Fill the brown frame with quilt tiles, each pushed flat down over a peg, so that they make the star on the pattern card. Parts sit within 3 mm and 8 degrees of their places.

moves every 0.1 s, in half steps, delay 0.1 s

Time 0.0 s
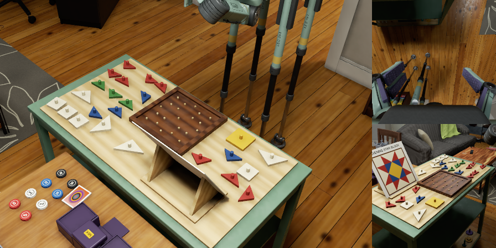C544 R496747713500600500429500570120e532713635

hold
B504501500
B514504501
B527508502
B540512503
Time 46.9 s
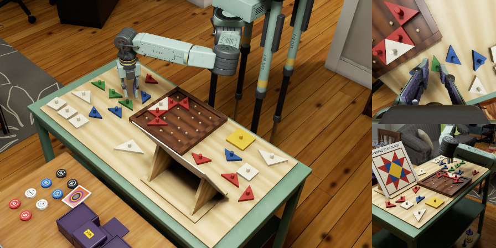C544 R446782590501600500404501473024e533727569

R396500537
R398500534
R396500535
R396502535
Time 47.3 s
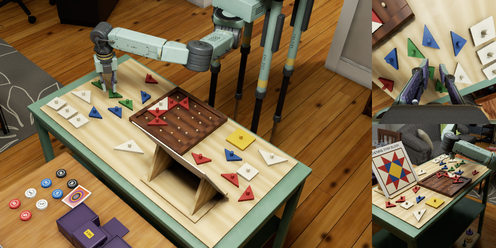C544 R424782598501600500404501473025e511727577

R398504536
R406508533
R417512527
R440520520498502502500
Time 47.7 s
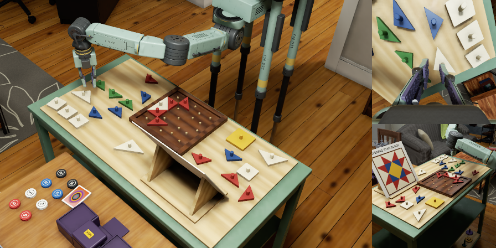C544 R404783606501600500404501473025e491730589

R467520509
R486512502
hold
hold
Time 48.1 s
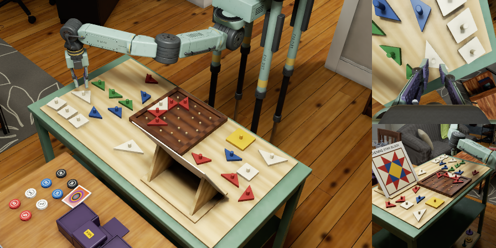C544 R399786607501600500403500474025e488732592

R502518498
R500536498
R500546498
R500542500
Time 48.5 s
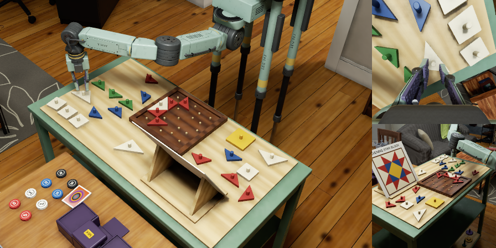C544 R399792607500600500404500474025e488735591

R502534500
R500522500
R500510500
hold
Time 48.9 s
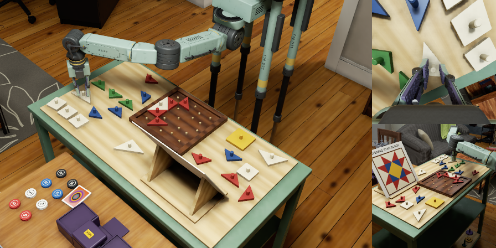C544 R399797607500600500403500474024e488738590

R500500500
hold
R500500500500500500483
hold
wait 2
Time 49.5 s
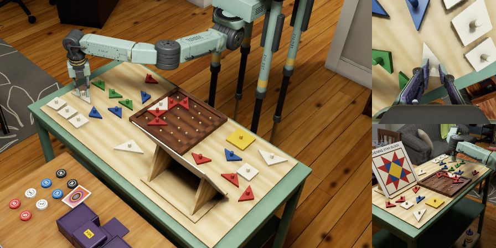C544 R399797607500600500404500474016e488738590

hold
hold
hold
R500500500500500500490
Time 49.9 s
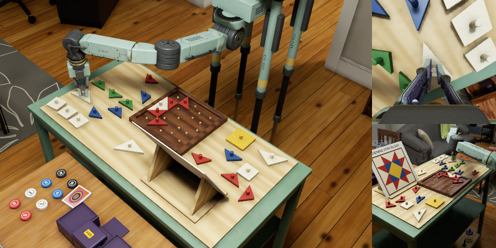C544 R399797607500600500404500474011e488738590

R500494500
R500468500
R504438497
R524422486
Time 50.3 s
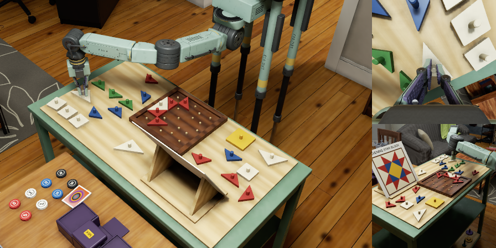C544 R399793607500600500404500474010e488734591

R548424470500502500500
R570446455
R585472446502502498500
R590490443502504498500
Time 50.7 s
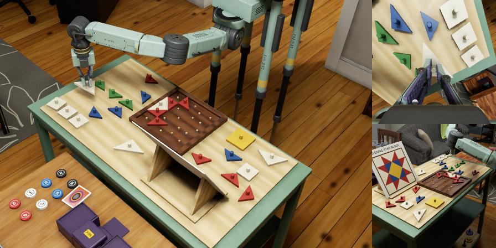C544 R411779599499600499403499475010e502727582

R594496441
R594500441502504498500
R596502438
R594502441500504500500
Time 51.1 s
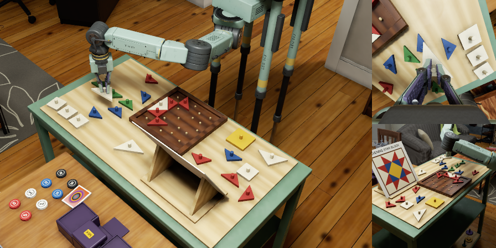C544 R431778587500600500403500478010e522727572

R594500441500504500500
R594500441
R594500441502502498500
R594502441502504498500
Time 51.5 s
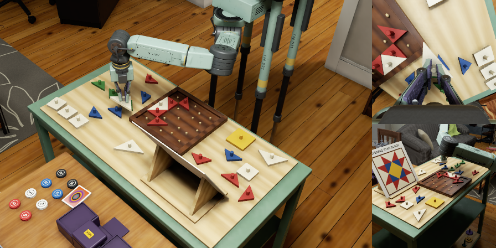C544 R451778574499600500402499480010e544727568

R594502441500504498500
R592502443500504498500
R590508443
R581524449500502498500
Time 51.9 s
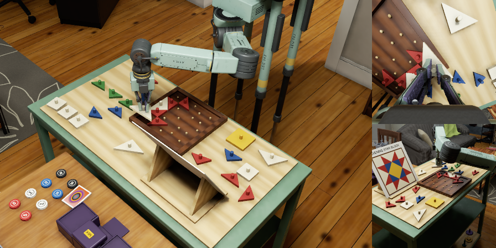C544 R471779561500600500402500483010e563729568

R566540457500502500500
R537546476500502500500
R513542492
R500526500
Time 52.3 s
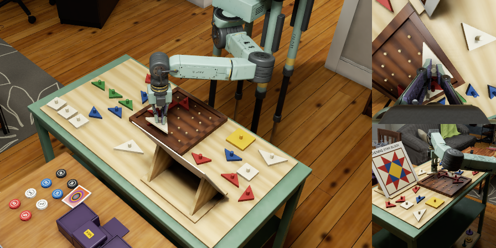C544 R483787554500600500401500484010e572735568

hold
hold
hold
hold
R502502500500502500500
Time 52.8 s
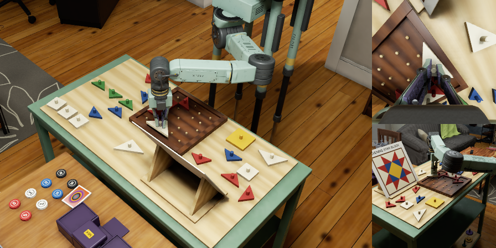C544 R483789554500600500401500484010e572735568

R502506500500506500500
R502510500500506500500
R502510500
R502510500
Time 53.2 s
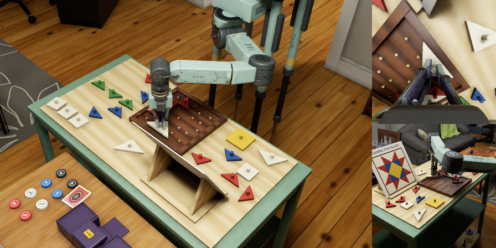C544 R483791554500600500401500487010e572736568

R500512500
R500512500
R498510500
R500510500
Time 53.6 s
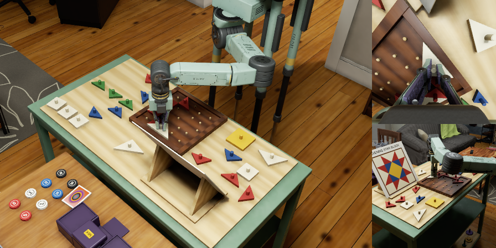C544 R483793554500600500401500487010e572737568

R500508500
hold
R500504500
hold
hold
R500500500
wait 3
R500500500500500500514
hold
hold
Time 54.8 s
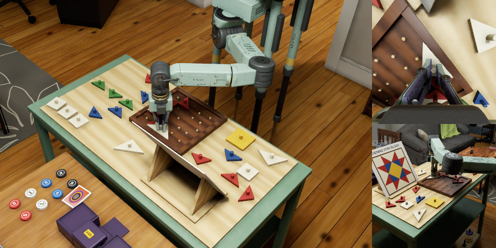C544 R483794554500600500401500487010e572738568

hold
hold
hold
hold
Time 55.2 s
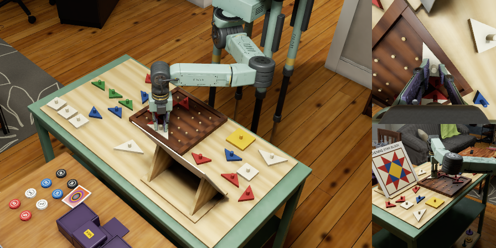C544 R483794554500600500401500487025e572738568

hold
R500490500
R498464498
R484446488
R457448468500502500500
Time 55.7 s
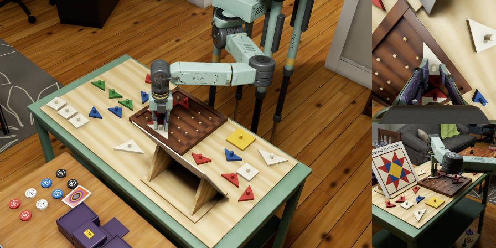C544 R482789554500600500401500487025e571735568

R431464450
R418482444500504500500
R416496442500504500500
R418506442498504500500
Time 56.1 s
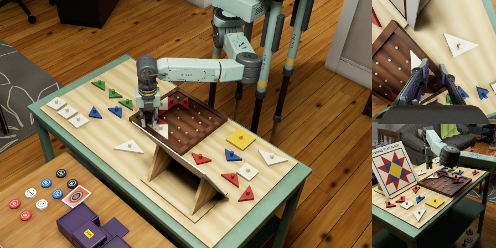C544 R468782543500600501401500489025e552733566

R431514450
R452520465498502500500
R473520480
hold
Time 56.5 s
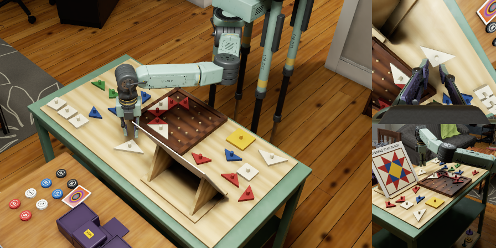C544 R455785534500600501400500491025e538735566

R497504496
hold
hold
R500518500
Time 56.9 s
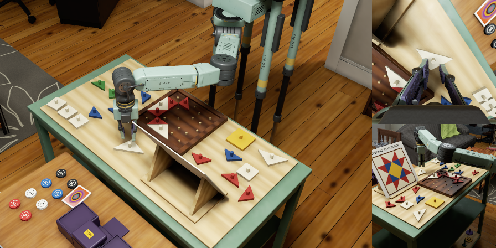C544 R454786534500600500400500491025e538736566

R500536500
R500546500
R502544500
R502534500
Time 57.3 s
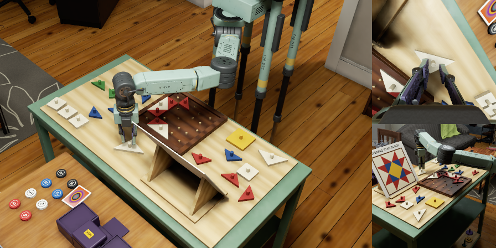C544 R454793534500600500400500491025e539740565

R500524500
R500510500
hold
hold
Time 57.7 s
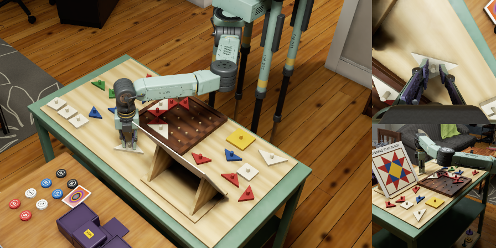C544 R455797534500600500400500491025e539741565

hold
R498500500500500500483
hold
R500500500
hold
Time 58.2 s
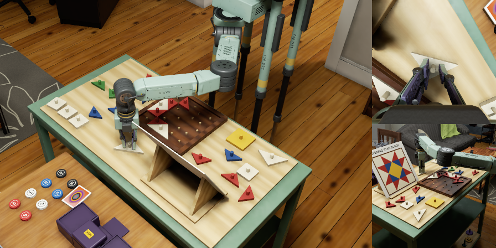C544 R454797534500600500400500491016e539741565

hold
hold
hold
R500500500500500500490
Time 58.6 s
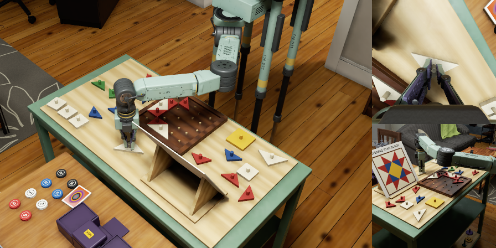C544 R454797534500600500400500491011e539741565

R500484500
R500456500
R511432504500494500500
R532420511500486500500
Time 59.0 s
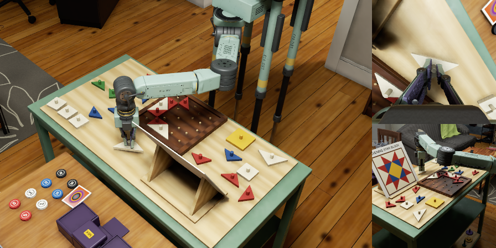C544 R455791534500600500400500491010e539737566

R555430518500476500500
R573456525502468500500
R579480528502464500500
R581492528502464498500
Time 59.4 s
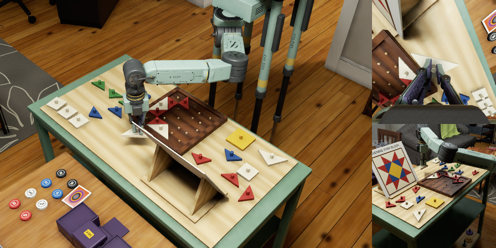C544 R467779538499600499404499471010e555730567

R581498528502464498500
R581500528502464500500
R583502527502462500500
R581500528502464500500
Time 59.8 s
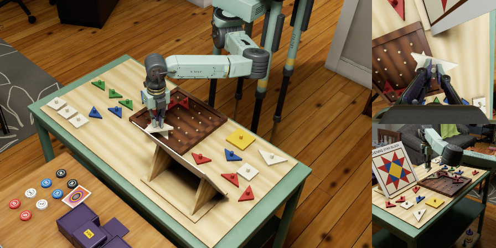C544 R484778544499600499415499447010e573728570

R581502528502464500500
R581502528502464500500
R579502528502464498500
R581506528502462498500
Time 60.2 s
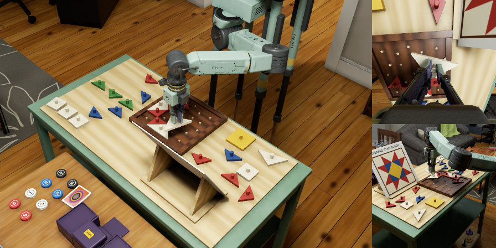C544 R502778550500600499432499427010e590727577

R575518527502466500500
R564536522502470500500
R547546515502478500500
R521544507
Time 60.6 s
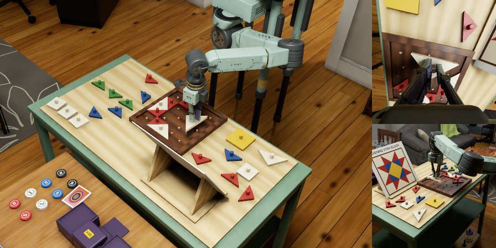C544 R517784555500600500452500412010e603729585

R506532501
R498516500
hold
R500500500
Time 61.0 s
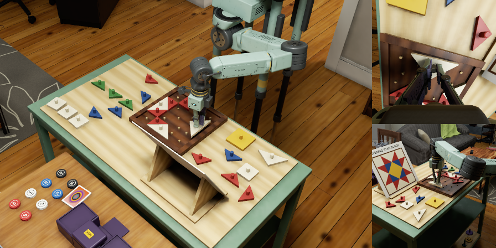C544 R518789555500600500454500411010e603731584

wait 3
R500502500500502500500
R502506502500506500500
R502510502500506500500
R502510500
